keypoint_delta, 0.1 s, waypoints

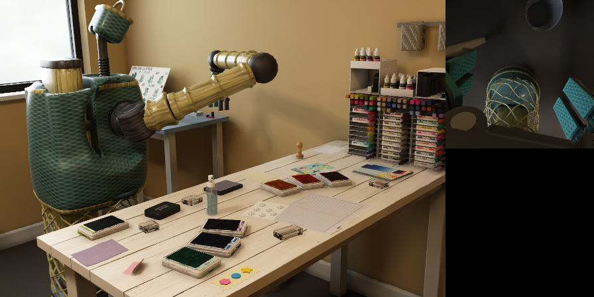R -32 377 2320, -1 100 -1, 40 0 -91, 112. Base. Camera 542, -1 24 97, 100 3 0

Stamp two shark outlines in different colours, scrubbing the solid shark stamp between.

R499500500499500504502500496 B561497438
